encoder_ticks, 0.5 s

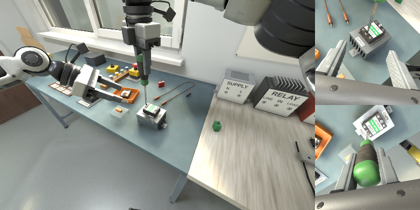R joints 116 -10 -94 50 -65 99 -73, 462 90 242, 0 0 -100, -71 -70 0, 29. L joints 76 76 -71 116 121 -51 -40, 430 181 164, 28 -76 -59, -94 -35 0, 64. Torso joints 377. Base. Head 6 42. Camera 123 9 397, 74 8 -67, 11 -99 0
3363,1932,978,2620,1305,3179,1219,29,2912,2916,1239,3373,3424,1472,1591,64,377,0,0,2048,2119,2526

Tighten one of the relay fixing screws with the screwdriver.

3398,1926,900,2625,1387,3137,1950,19,2911,2915,1238,3372,3425,1473,1589,64,378,0,0,2048,2119,2526
